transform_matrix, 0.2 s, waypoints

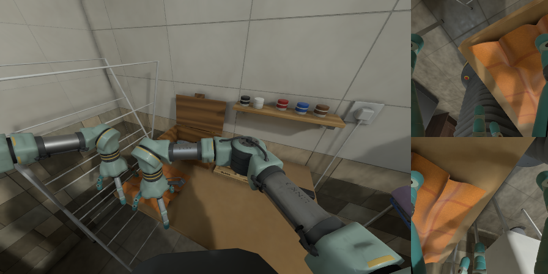R 409 156 39, -10 6 -99, -88 47 12, 142, tips 0 -82 147, 71 41 146, -71 41 146. L 505 336 37, -11 6 -99, 87 -47 -12, 142, tips 0 82 147, 71 -41 146, -71 -41 147. Base. Head -3 33. Camera 115 -2 534, 83 -5 -55, -6 -100 0
right matrix: -0.473 -0.875 -0.101 0.409 -0.881 0.470 0.056 0.156 -0.002 0.115 -0.993 0.039; gripper: 0.142; thumb: 0.000 -0.082 0.147; index: 0.071 0.041 0.146; middle: -0.071 0.041 0.146
left matrix: 0.475 0.874 -0.105 0.505 0.880 -0.471 0.059 0.336 0.002 -0.121 -0.993 0.037; gripper: 0.142; thumb: 0.000 0.082 0.147; index: 0.071 -0.041 0.146; middle: -0.071 -0.041 0.147
base: 0.000 0.000 0.000
head: -0.058 0.579

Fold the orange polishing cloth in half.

right matrix: -0.473 -0.875 -0.102 0.400 -0.881 0.469 0.056 0.160 -0.001 0.117 -0.993 0.031
left matrix: 0.475 0.873 -0.107 0.496 0.880 -0.472 0.059 0.339 0.001 -0.122 -0.993 0.030; index: 0.071 -0.041 0.147
